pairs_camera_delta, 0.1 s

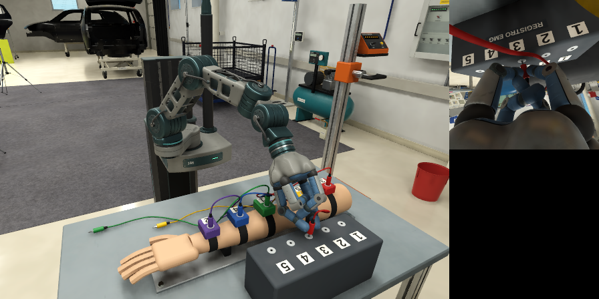R 186 159 598, 29 91 -30, 72 -42 -55, 0, tips 0 -15 157, 20 0 160, 0 -15 128, 24 0 98. Base. Camera 552, 1 -91 -42

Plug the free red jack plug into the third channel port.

position x=+0 y=+6 z=+0 rotation rx=+0.3 ry=-3.8 rz=-1.8 thumb thumb_x=+0 thumb_y=+18 thumb_z=-11 index index_x=-17 index_y=+0 index_z=-8 middle middle_x=+0 middle_y=-3 middle_z=-2 ring ring_x=+0 ring_y=+0 ring_z=+2
